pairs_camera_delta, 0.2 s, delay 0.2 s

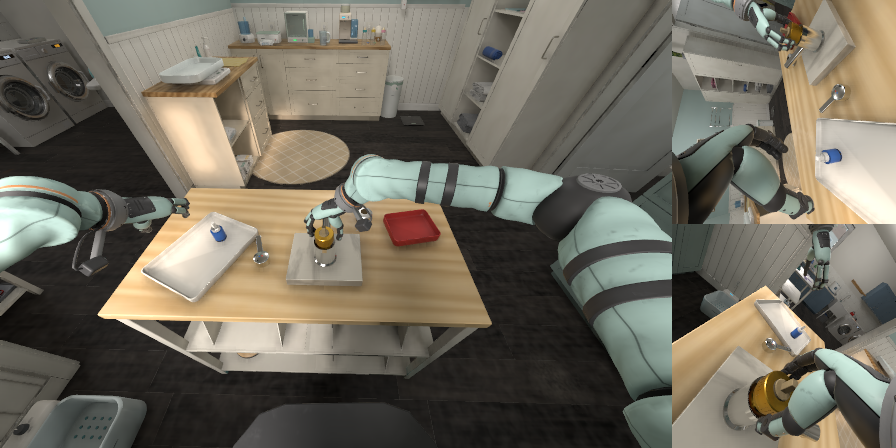R -26 25 555, 1 68 73, -97 -17 18, 55, tips 13 6 105, 18 74 106, 3 73 105. L -366 -8 483, -38 24 89, -75 49 -46, 59, tips 13 -3 105, 18 -75 105, 4 -75 105. Camera 1353, 0 -68 -73

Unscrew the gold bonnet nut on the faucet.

R: position x=-2 y=+1 z=-2 rotation rx=+0.2 ry=+33.0 rz=+36.3 grip=+1 thumb thumb_x=+0 thumb_y=+0 thumb_z=+0 index index_x=+0 index_y=-1 index_z=-1 middle middle_x=+0 middle_y=+0 middle_z=+0 | L: position x=-1 y=+0 z=+0 thumb thumb_x=+0 thumb_y=-1 thumb_z=+0 index index_x=+0 index_y=+1 index_z=+0 middle middle_x=+0 middle_y=+0 middle_z=+0
